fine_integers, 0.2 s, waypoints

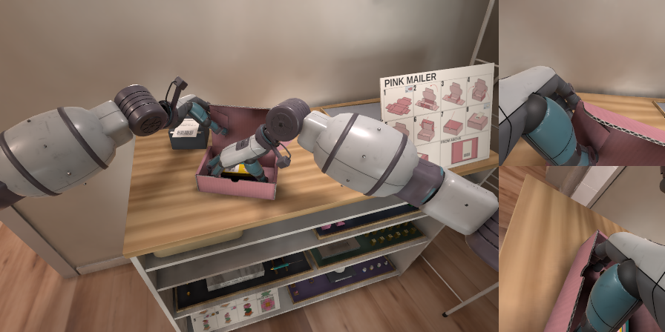R 716 71 18, 10 1 -99, 9 100 2, 119, tips 21 -17 150, 30 134 151, 6 134 152. L 850 141 132, 27 -71 -65, -93 -36 1, 54, tips 23 -19 154, 30 -94 154, 6 -93 155. Base. Head 4 41. Camera 226 5 511, 75 5 -65, 7 -100 0
71602,7099,1789,1358,30362,169,11900,2115,-1744,14964,2977,13352,15123,562,13438,15217,85029,14102,13208,20498,-14077,9397,5358,2257,-1943,15355,2974,-9370,15424,569,-9312,15453,0,0,0,712,7152

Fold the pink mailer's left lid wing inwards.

71580,6834,99,1265,30574,-769,11900,2137,-1676,14984,2987,13356,15160,688,12662,15552,86107,14034,12913,20534,-14046,9414,5079,2231,-2167,15342,2971,-9380,15426,567,-9298,15451,4,0,0,727,7152
